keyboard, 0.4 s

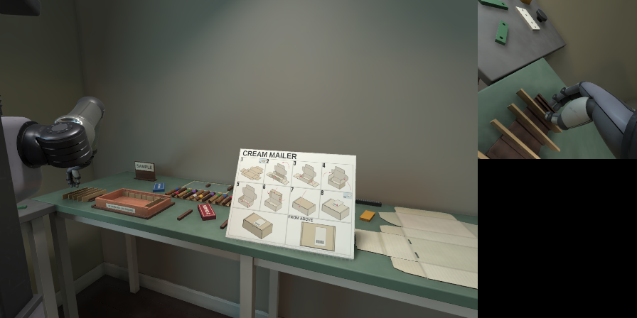R -763 356 1109, 0 100 0, -93 0 36, 11, tips 13 28 104, 20 51 105, 5 51 105, -8 34 55. Base. Camera 411, 0 20 98, 100 -1 0

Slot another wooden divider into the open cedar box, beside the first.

> d2 x1
